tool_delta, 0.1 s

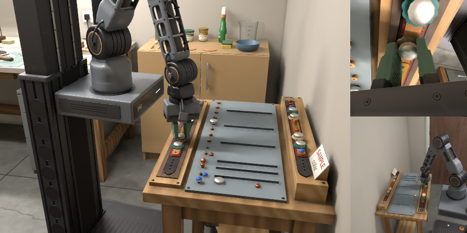R 14 494 993, 0 100 0, -97 0 -22, 23. Base. Camera 528, 0 41 91, 100 1 0

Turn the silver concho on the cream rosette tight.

R500500500500500512491 B500500500
